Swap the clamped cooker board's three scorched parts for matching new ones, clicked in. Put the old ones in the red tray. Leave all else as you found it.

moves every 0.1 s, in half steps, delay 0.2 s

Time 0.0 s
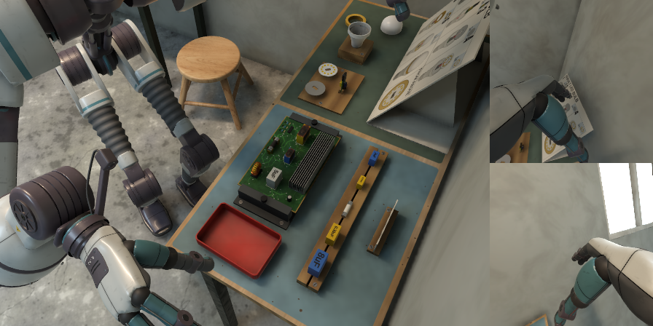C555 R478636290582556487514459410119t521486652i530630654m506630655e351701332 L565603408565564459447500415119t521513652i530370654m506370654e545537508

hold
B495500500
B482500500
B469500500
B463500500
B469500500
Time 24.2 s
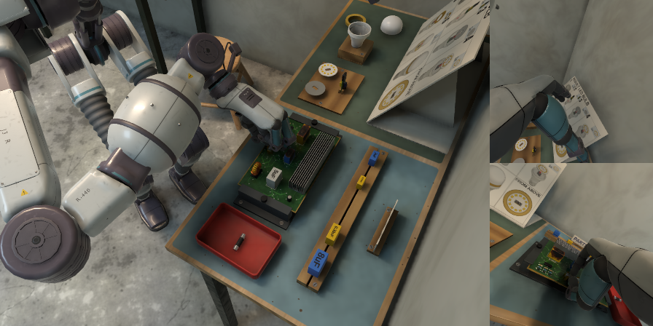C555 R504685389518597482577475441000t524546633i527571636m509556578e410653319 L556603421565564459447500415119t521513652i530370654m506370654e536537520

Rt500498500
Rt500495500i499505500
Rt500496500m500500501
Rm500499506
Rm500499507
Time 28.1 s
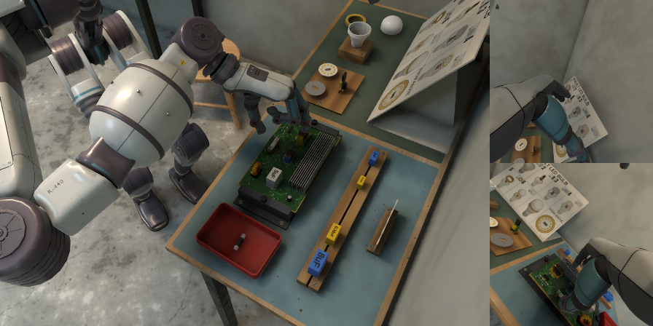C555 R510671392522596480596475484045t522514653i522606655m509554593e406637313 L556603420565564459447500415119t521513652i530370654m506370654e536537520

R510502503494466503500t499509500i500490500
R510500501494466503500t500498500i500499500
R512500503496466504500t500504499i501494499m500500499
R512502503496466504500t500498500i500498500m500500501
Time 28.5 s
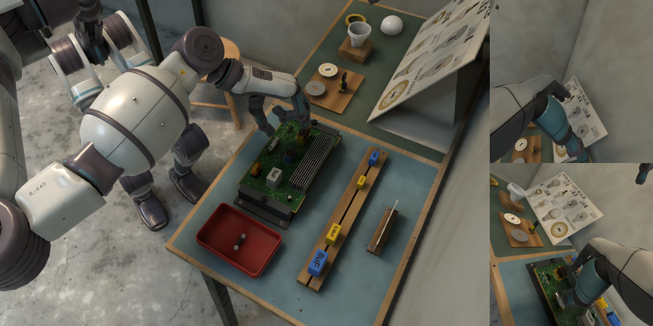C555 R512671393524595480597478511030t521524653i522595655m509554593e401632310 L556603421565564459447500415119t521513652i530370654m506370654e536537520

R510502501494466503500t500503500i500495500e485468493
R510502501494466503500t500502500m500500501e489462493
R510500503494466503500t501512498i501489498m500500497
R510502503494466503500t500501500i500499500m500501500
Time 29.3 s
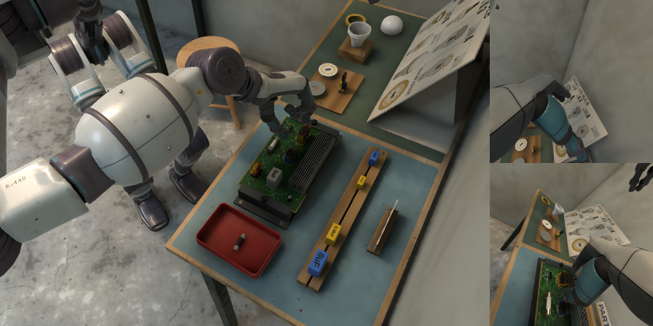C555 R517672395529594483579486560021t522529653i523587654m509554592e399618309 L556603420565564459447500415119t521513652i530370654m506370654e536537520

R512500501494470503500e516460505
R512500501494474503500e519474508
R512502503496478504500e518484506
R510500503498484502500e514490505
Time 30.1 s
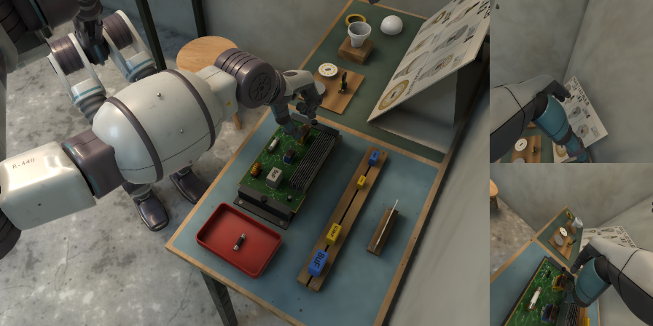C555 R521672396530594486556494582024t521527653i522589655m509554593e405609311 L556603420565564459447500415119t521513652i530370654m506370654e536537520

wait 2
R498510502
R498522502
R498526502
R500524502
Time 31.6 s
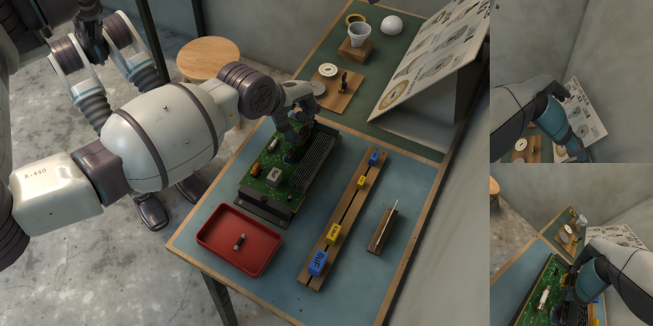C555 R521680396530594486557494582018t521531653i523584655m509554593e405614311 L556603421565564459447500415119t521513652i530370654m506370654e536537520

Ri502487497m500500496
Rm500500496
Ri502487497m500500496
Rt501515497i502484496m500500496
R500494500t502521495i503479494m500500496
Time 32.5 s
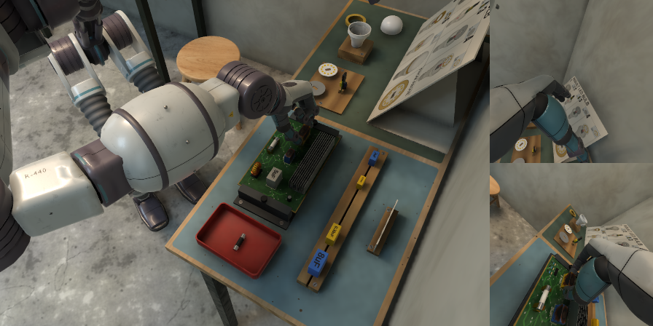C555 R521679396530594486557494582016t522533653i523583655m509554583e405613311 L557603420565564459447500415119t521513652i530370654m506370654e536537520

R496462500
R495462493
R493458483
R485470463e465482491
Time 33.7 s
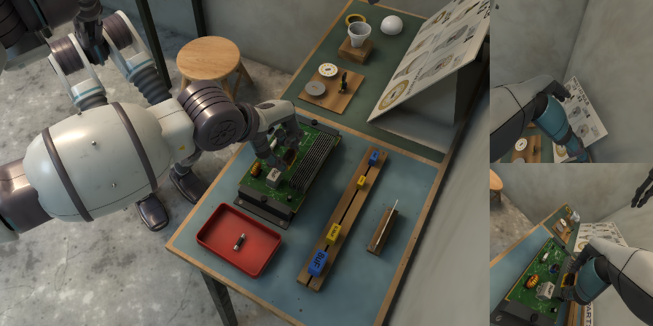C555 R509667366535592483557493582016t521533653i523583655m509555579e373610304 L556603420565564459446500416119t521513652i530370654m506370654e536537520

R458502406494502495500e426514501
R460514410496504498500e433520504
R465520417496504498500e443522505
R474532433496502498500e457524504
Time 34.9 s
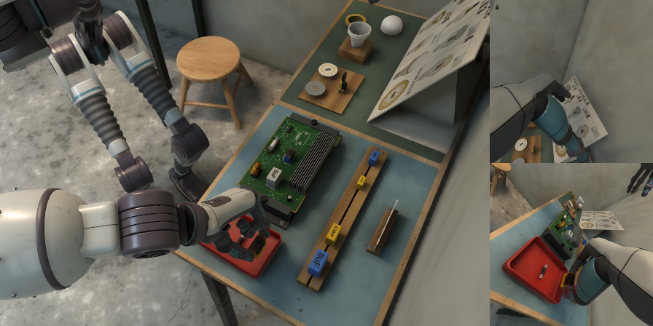C555 R494678329540589477559494581016t522533653i523583655m509556578e348621305 L556603420565564459447500415119t521513652i530370654m506370654e536538520

R502510502
R504520504
R504528504
R504528504
R502522504
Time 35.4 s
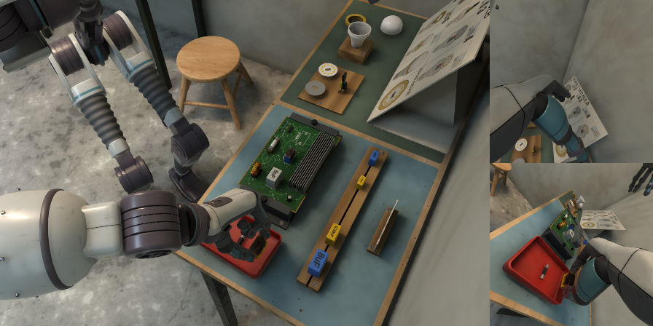C555 R494680330540589477559494581016t522533653i523583655m509556578e349622305 L556603420565564459447500415119t521513652i530370654m506370654e536538520

R502514502t502517496i502483496
R500508502t501506499i501494499
R500504500t500499500i500501500
R500502500
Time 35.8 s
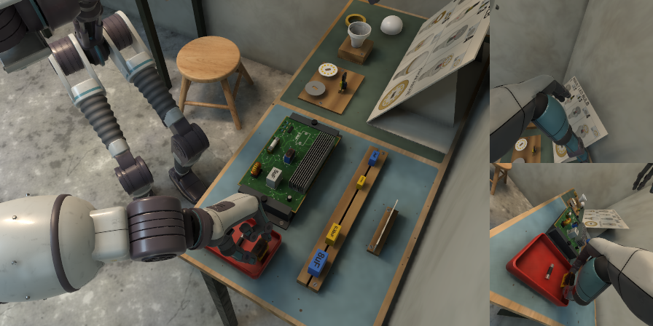C555 R495685330540589477559494580016t522533653i523583655m509556578e350624305 L556603420565564459447500415119t521513652i530370654m506370654e536538520

Rt500499500
Ri500500499
Rt500497500i500502500
Rt500495500i499505500m500499504
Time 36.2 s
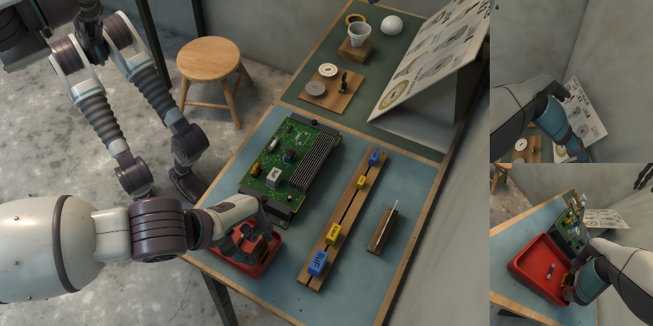C555 R495685330540589477559494580020t522530653i523585655m509556578e350624305 L556603420565564459447500415119t521513652i530370654m506370654e536538520

Ri499505500m500498508
Rt500498500i499503500m500499510
Rm500499509
R500492500t500503500i500499500m500500507
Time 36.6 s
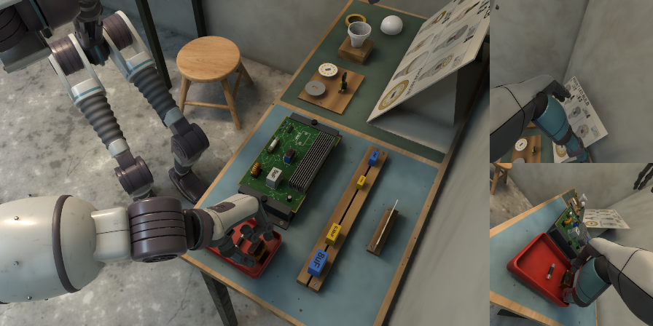C555 R495685330540589477559494581025t522526653i522590655m509554584e350624305 L556603420565564459447500415119t521513652i530370654m506370654e536538520

R500476500t500508499i500494499m500500503e498482500
R504458500t500501500i499500500m500501503e506472499
R514442501500500502500t500506499i501494499m500501500
R530444505500500504500t500497501i500501501m500500501
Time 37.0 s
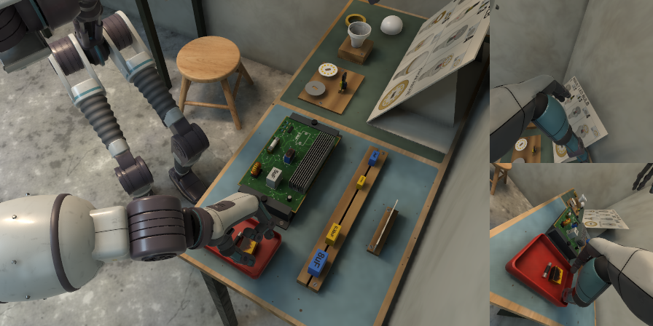C555 R495682330540589477559494580020t522530653i522587654m509554591e350621305 L556603420565564459447500415119t521513652i530370654m506370654e536537520

R550458507500498504500
R567480512499498506500e579480493
R583492514499498508500e597482497
R591496514499498508500e606486502
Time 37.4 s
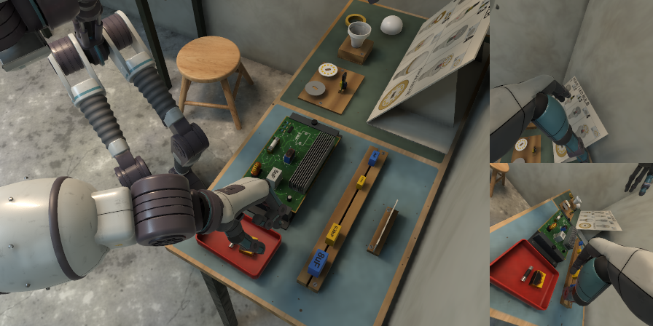C555 R503672332538590478558495581022t522529653i522588655m509554592e362616304 L556603421565564459447500415119t521513652i530370654m506370654e536537520

R589500514499498508500e604490506
R577506513499498506500e590496508
R563512510500498504500
R546520506498498502500
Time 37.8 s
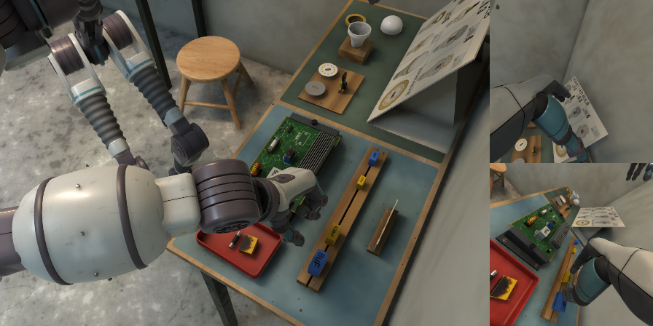C555 R522671335532592478557499582022t522528654i522588655m509554593e384614305 L556603421565564459447500415119t521513652i530370654m506370654e536537520

R526528504498500502500
R510522501
R502510500
R500502500
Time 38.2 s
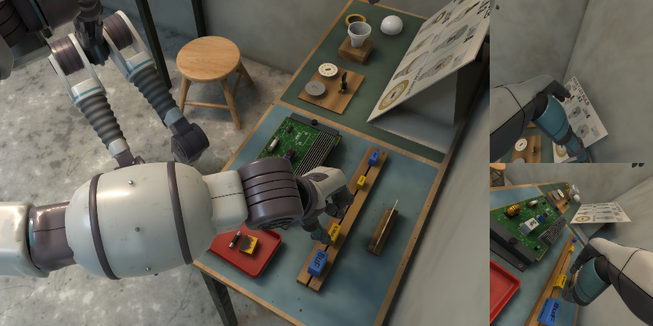C555 R530676336530593478556501583022t522528654i522588655m509554593e392617307 L556603420565564459447500415119t521513652i530370654m506370654e536537520

hold
hold
hold
R502510502500498500500
R506520503500496500500
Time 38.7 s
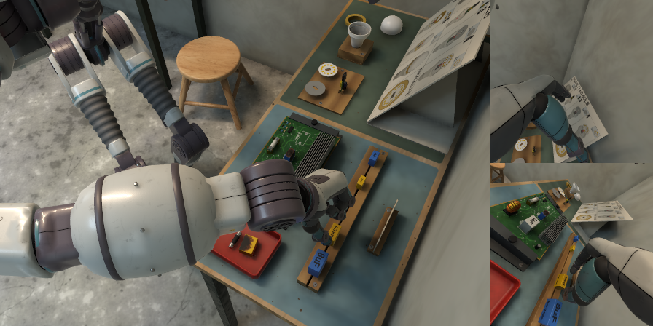C555 R530677336530593478557501582022t522528654i522588655m509554593e392617307 L556603420565564459447500415119t521513652i530370654m506370654e536537520

R506526503e508512503
R502524502e504508502
R500520500e500508500
R500516500t499503500i500497500e500508500
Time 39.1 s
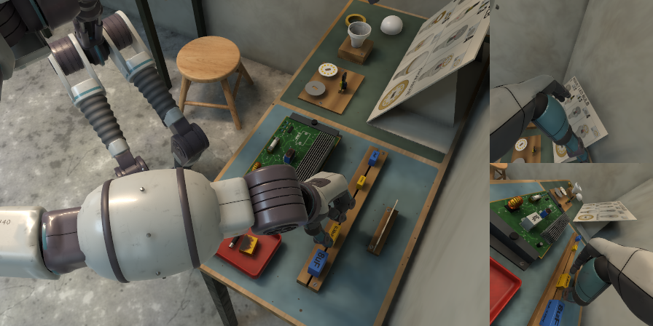C555 R531681337531593478555501583022t522528654i522588655m509554593e393619307 L556603420565564459447500415119t521513652i530370654m506370654e536537520

R500510500t500507500i501493500e500506500
Re500502500
Rt500501500i500498500
Rt501506498i501494498m500500499
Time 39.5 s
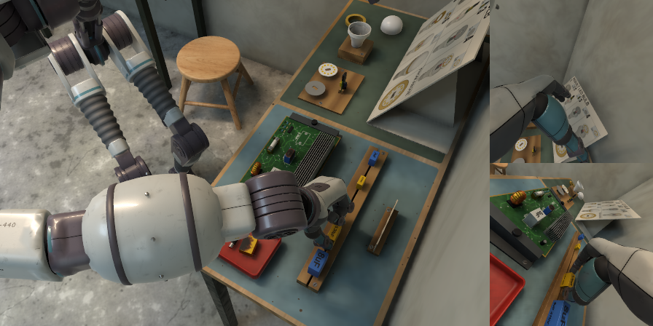C555 R531684337531593478555501583018t521531654i523585655m509554593e393621307 L556603420565564459447500415119t521513652i530370654m506370654e536537520

Rt501511497i501488497m500500496
R500502500t501516496i502485496
Rm500500496
Rm500500496
Rm500500496
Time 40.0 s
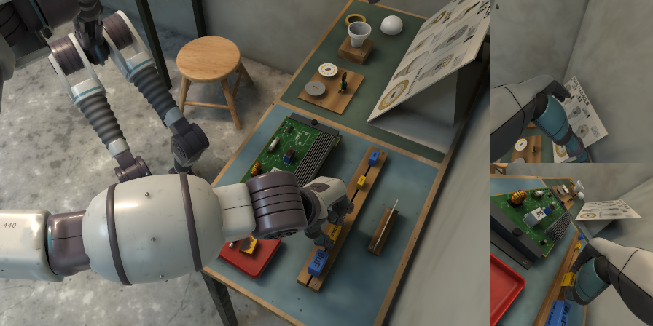C555 R531684337531593478555501583016t521532653i523583655m509554589e393621307 L556603420565564459447500415119t521513652i530370654m506370654e536537520

Rm500500496
R500498500
R500488500t502514497m500500496
R500474504
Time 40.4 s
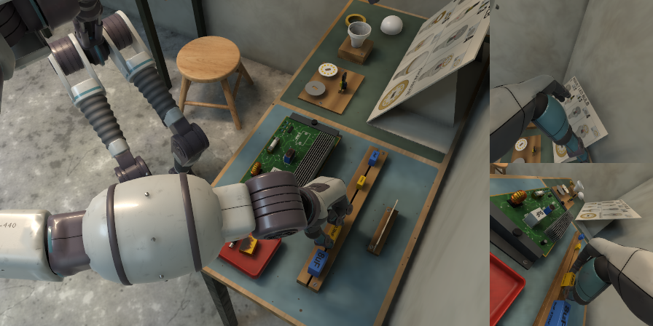C555 R531684337531593478555501583016t521532653i523583655m509554584e393621307 L556603420565564459447500415119t521513652i530370654m506370654e536537520

R497458516m500500496e500472500
R495446532e500462500
R491442555m500501498e500458500
R487452579e500462500
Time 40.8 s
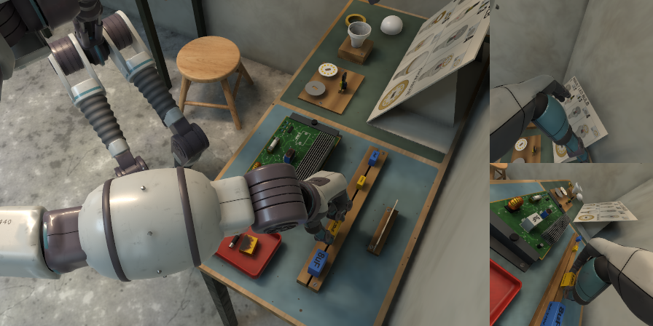C555 R531677339531593478555501583016t521532653i523583655m509554580e393615307 L556603420565564459447500415119t521513652i530370654m506370654e536537520

R485468595e508464503
R485488603502500500500e516468505
R484496605e518474506
R482498605e523472508
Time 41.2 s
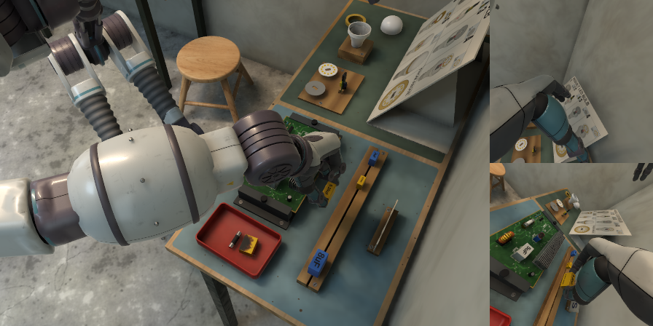C555 R528668357531593478555501583017t521532653i523583655m509555579e394607308 L556603420565564459447500415119t521513652i530370654m506370654e536537520

R482498605
R485496601500500500500
R485502593
R487506579e531486511
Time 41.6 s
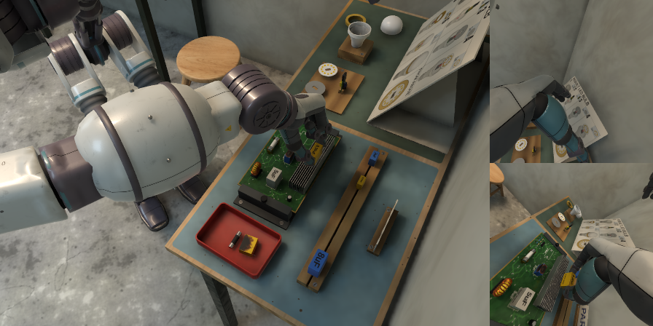C555 R524668380531593478556501583017t521532653i523583655m509555579e401602310 L556603420565564459447500415119t521513652i530370654m506370654e536537520

R491522555502500500500
R495538534
R497540514
R498528504
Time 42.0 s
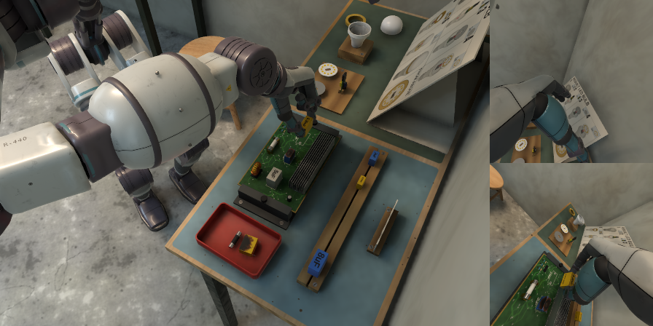C555 R521671395531593478556501583017t521532653i523583655m509555579e407602312 L556603421565564459447500415119t521513652i530370654m506370654e536537520

R500514500
R500504500
hold
hold
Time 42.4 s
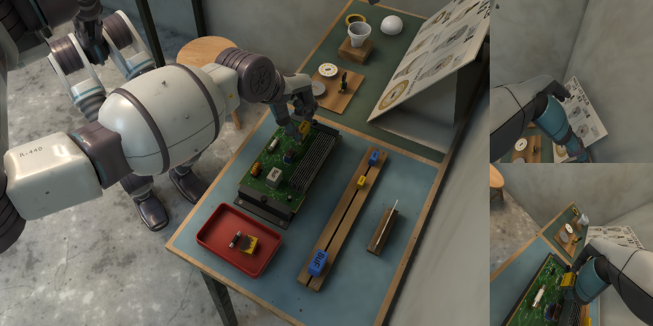C555 R521676396531593479556501583017t521532653i523583655m509555579e408605312 L556603420565564459447500415119t521513652i530370654m506370654e536537520

hold
R500504500
R500508500498502500500
R500508500
R500508500
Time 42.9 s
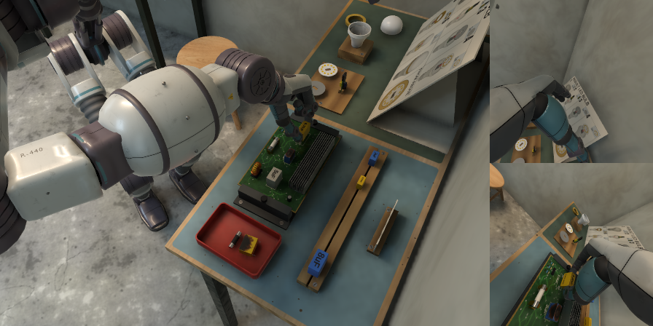C555 R521677396531593478556501583017t521532653i523583655m509555579e408606312 L556603420565564459447500415119t521513652i530370654m506370654e536537520

R500506500
R500506500
R502506502
R502506504
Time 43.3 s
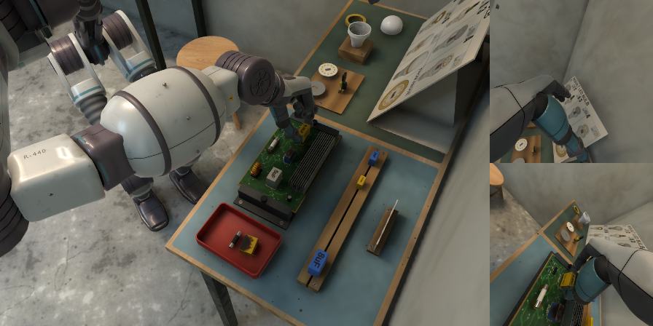C555 R521678396531592478556501583017t521532653i523583655m509555579e408606312 L556603420565564459447500415119t521513652i530370654m506370654e536537520

R504506504
R504506504
hold
R502504502
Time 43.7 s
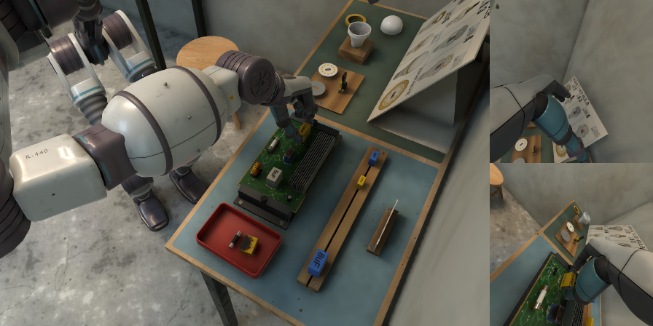C555 R521678397531592477557501582017t521532653i523583655m509555579e409607312 L556603420565564459447500415119t521513652i530370654m506370654e536537520

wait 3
R500508500t503523494i503479494m500500501
R498512498t504530490i505472490e496502498
R498516498t505531490i505471490e500504500
R500520498m500501499e502510500
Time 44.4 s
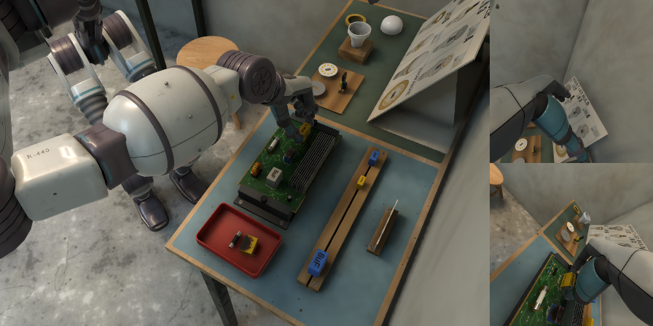C555 R521679397531592477557501582016t521533653i523583655m509555579e409607312 L556603420565564459447500415119t521513652i530370654m506370654e536537520

R500524498i505470490e502512500
R500526498
R500530498t504530491
R500532498
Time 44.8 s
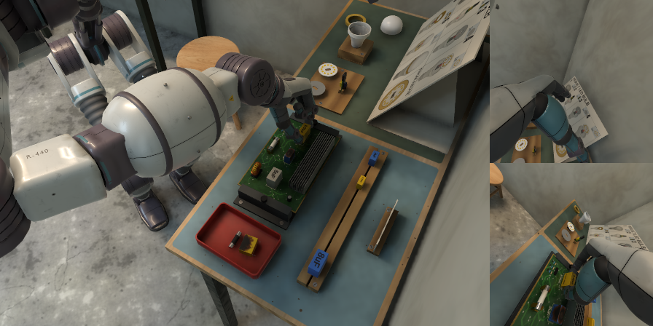C555 R521679397532592477557501582016t520534653i523583655m509556579e409607312 L556603421565564459447500415119t521513652i530370654m506370654e536537520

hold
hold
R500520498
R500514498
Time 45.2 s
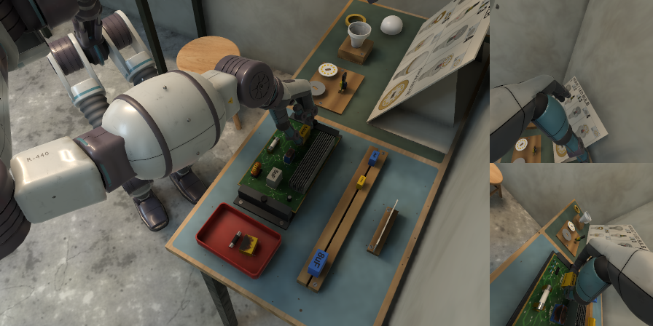C555 R521680396532592478557500582016t520533653i523583655m509556579e408608312 L556603421565564459447500415119t521513652i530370654m506370654e536537520

R500508498
R500504498
R500502500
hold
hold
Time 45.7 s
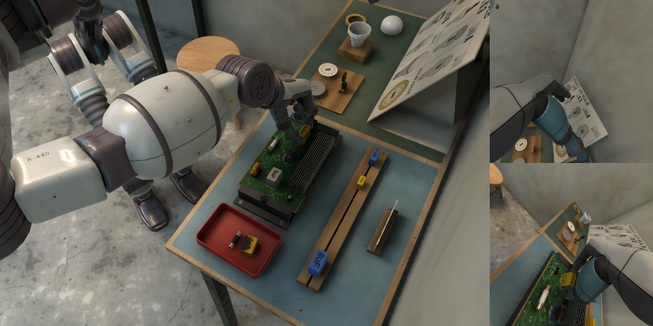C555 R521680396531592478557501582016t521533653i523583655m509556579e408608312 L556603421565564459447500415119t521513652i530370654m506370654e536537520

hold
hold
R500500500
R500498500
hold
R500498500
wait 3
Rt501516496i502484496
Rt499500500i500499500
Rt500499500i500501500
hold
Rt500500499i500500499
Rt500499500i500501500
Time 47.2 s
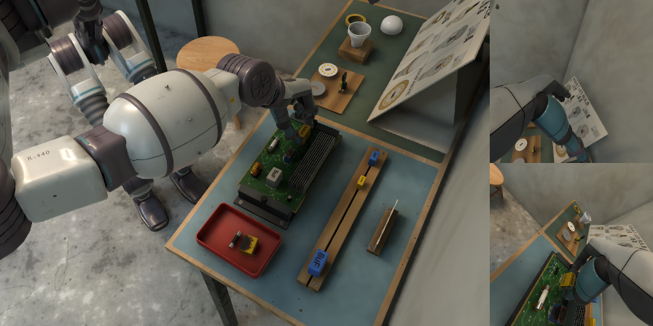C555 R521680396531592478556501583020t521531653i523585655m509556579e409607312 L556603420565564459447500415119t521513652i530370654m506370654e536537520

Rt500495500i499504500m500500501
Rt500494500i499506500m500499506
Rt500496500i499504500m500500507
Ri500501500m500500507
R500492500m500500507
R500476498m500499506
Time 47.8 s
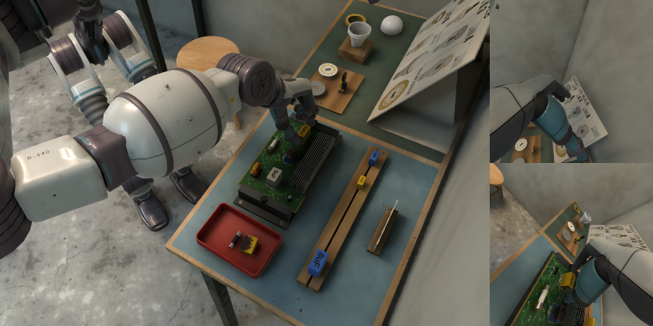C555 R521680396531592478556501583027t521526653i522591655m509556584e409607312 L556603420565564459447500415119t521513652i530370654m506370654e536537520

R497464494502500500500t500505500i500496500m499499506
R491462487504500500500t500503500i500497500e480476496
R484472474506500501500t501512498i501488498m500500499e463482489
R476486460508500501500t500501500i500498500m500500501
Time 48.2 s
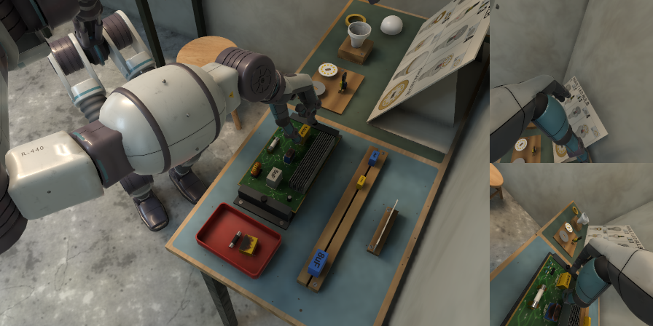C555 R521674396531593478556500583024t521528653i522588655m509555592e406603312 L556603421565564459447500415119t521513652i530370654m506370654e536537520

R470498453508500501500t501504499i501495499m500500501
R472500451508500501500t501511497i502488497m500500498
R478504460506500503500t500500501i500499500m500500501
R484512472504500502500t500506499i500494499m500500498
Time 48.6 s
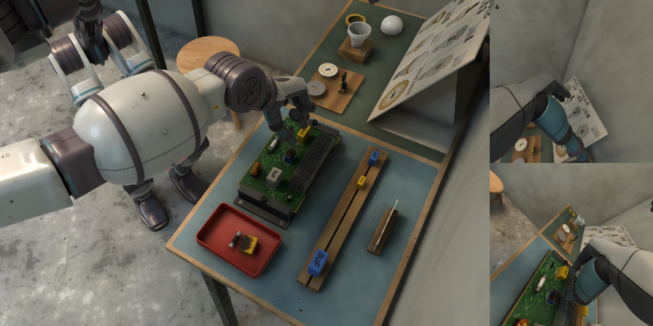C555 R516671387531594483556496582015t521533652i523583654m508554593e394605308 L556603420565564459447500416119t521513652i530370654m506370654e536537520

R491516487t499492502i498509502m500500502
R496510496502500500500
hold
hold
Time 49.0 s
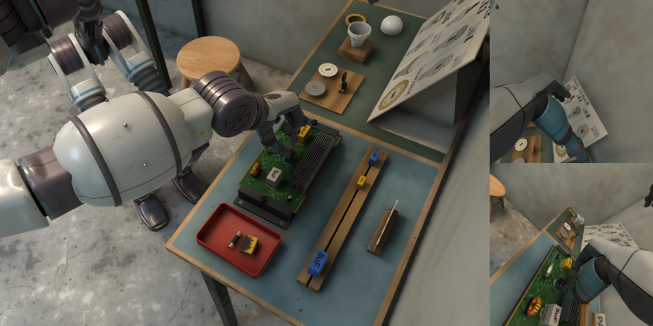C555 R512674382530594486556494582011t521536652i523580654m509554592e390608307 L556603420565564459447500415119t521513652i530370654m506370654e536537520

hold
Ri500501500
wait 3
R502516500e504500500
R502530500
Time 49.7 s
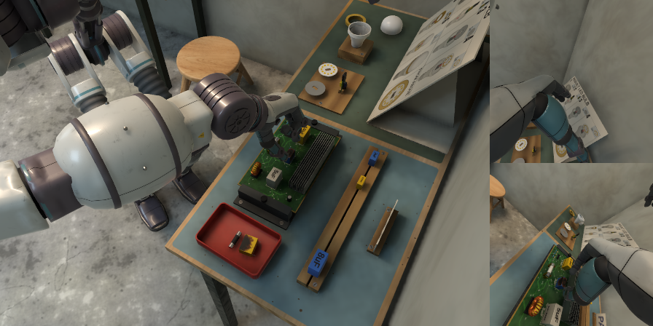C555 R512674382530594486556494582018t521531653i523585655m509555593e389608307 L556603420565564459447500415119t521513652i530370654m506370654e536537520

R500532500
R500526500t501502500i500499500
R500516500t500505500i500496500
R500506500
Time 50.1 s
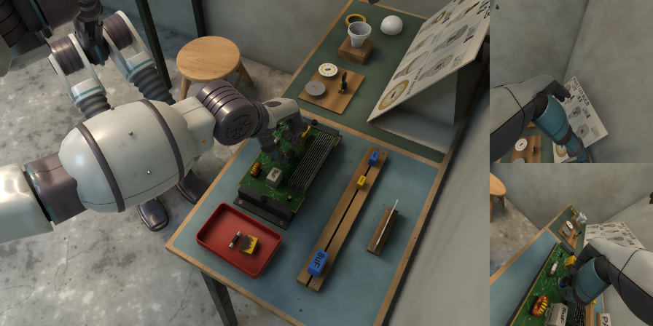C555 R513679382530595487556494582018t521531653i523585655m509555593e390611307 L556603420565564459447500415119t521513652i530370654m506370654e536537520

R500502500t500504500i500496500
Rt500504500i500496500
Rt500504500i500496500
Rt500501500i500499500
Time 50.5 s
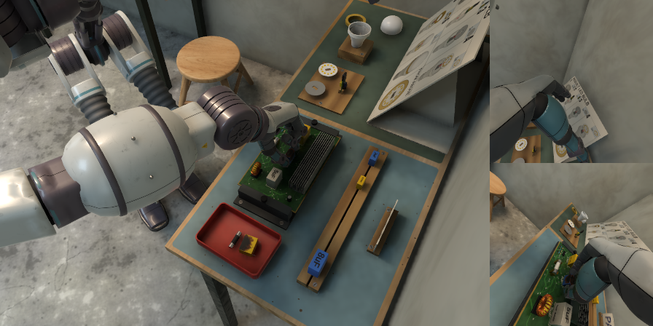C555 R513681382530594486556494582011t521536653i523580655m509555593e390611307 L556603420565564459447500415119t521513652i530370654m506370654e536537520

Rt501506498i501494498m500500498
Rt501511497i502489497m500499496
Rt501513496i502487496
Rt501513496i502487496m500500496
R500498500t501516496i502484496m500500496
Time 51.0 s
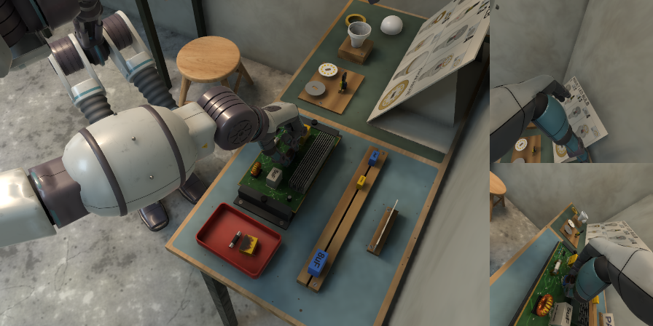C555 R513681382530594486556494582008t521538653i524579654m509554590e390611307 L556603420565564459447500415119t521513652i530370654m506370654e536537520

R500492500t502521493i503479493m500500496
R500486500t502522493m500500496
R500482500t502523493i504477492m500500496
R498474500m500500496
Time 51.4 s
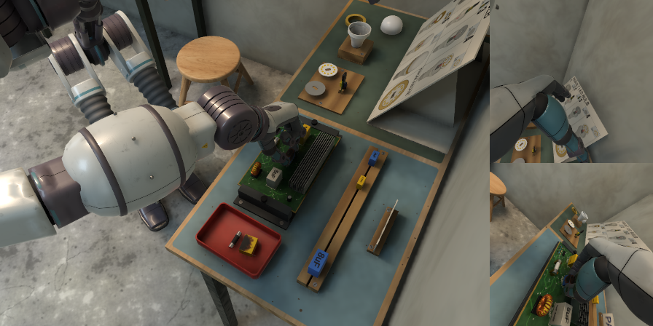C555 R513680382529595487556494582008t522538653i523578655m509554585e390611307 L557603420565564459447500415119t521513652i530370654m506370654e536537520

R498466502m500500496
R498470500e500478502
R493464491m500501498e490474501
R484458480e472476497
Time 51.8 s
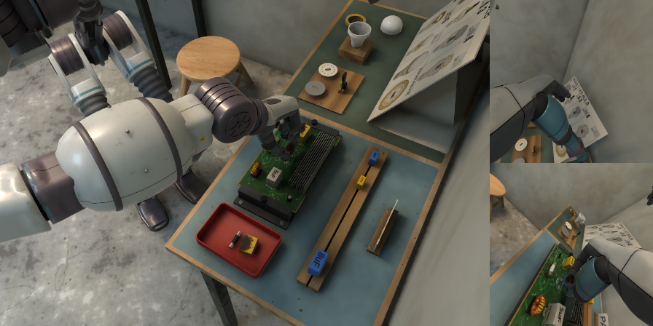C555 R512674382530594486556494582008t521538653i524578655m509554580e390608307 L556603421565564459447500415119t521513652i530370654m506370654e536537520

R467472467498500498500e450490493
R452490449e430500492
R438500434496502496500
R431502425497502494500
